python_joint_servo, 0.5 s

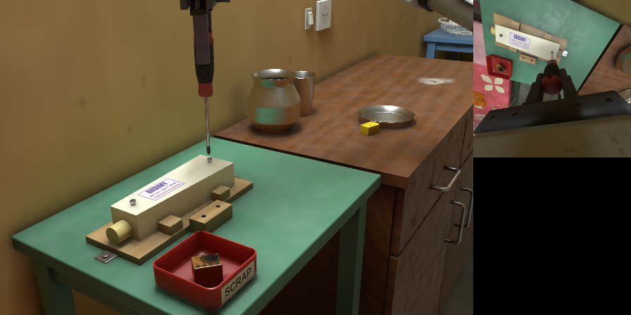R joints 29 108 -74 86 -73 107 -150, 745 148 1022, 0 -1 -100, 52 -85 0, 31. Torso joints 535. Base. Camera 243 770 1179, 54 -75 -39, -82 -57 -3
arm.servo_j([0.509, 1.882, -1.296, 1.497, -1.268, 1.863, -2.614])
arm.gripper.move(0.031)
torso.move(0.535)
base.move(0.000, 0.000, 0.000)

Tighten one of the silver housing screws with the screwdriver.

arm.servo_j([0.513, 1.863, -1.309, 1.518, -1.282, 1.842, -2.607])
arm.gripper.move(0.021)
